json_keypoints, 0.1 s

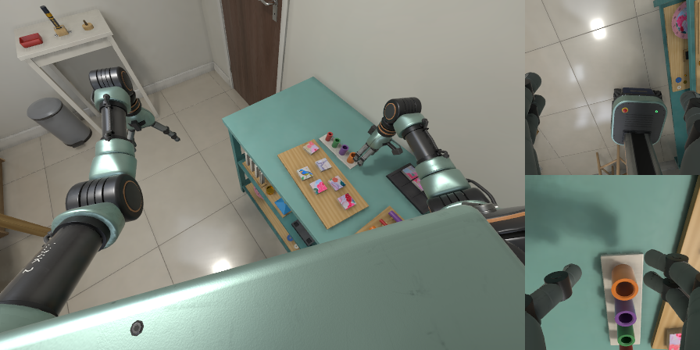R 459 -525 72, 0 0 -100, -33 95 0, 59, tips 0 -39 146, 12 38 147, -12 38 147. L 656 236 161, 0 0 -100, 0 -100 0, 126, tips 0 75 145, 12 -74 147, -12 -74 147. Base. Camera 119 -18 727, 48 -12 -87, -25 -97 0
{"right": {"points": [458.9, -524.3, 192.3, 471.9, -562.2, 72.4, 446.0, -487.2, 72.1], "thumb": [0.0, -38.7, 145.6], "index": [11.5, 37.7, 146.7], "middle": [-11.5, 37.9, 146.5]}, "left": {"points": [656.3, 235.9, 280.8, 656.1, 163.2, 160.6, 656.0, 309.3, 161.0], "thumb": [0.0, 75.1, 145.4], "index": [11.5, -74.1, 146.5], "middle": [-11.5, -74.1, 146.5]}, "base": [0.0, 0.0, 0.000]}

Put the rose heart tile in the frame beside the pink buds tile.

{"right": {"points": [492.0, -478.6, 191.7, 506.0, -516.4, 71.8, 477.8, -441.4, 71.7], "thumb": [0.0, -38.9, 145.6], "index": [11.5, 38.4, 146.8], "middle": [-11.5, 38.2, 146.5]}, "left": {"points": [656.2, 235.8, 280.8, 656.0, 162.9, 160.7, 655.9, 309.0, 160.9]}, "base": [0.1, 0.1, 0.000]}
